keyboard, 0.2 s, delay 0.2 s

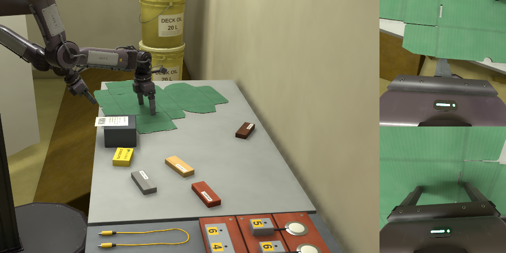R -152 760 1788, 10 99 5, 48 0 -88, 110. L -393 784 1890, 53 82 22, 38 0 -93, 0. Base. Camera 776, 1 43 90, 100 -3 0

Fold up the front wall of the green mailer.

L> d2 r17 w1
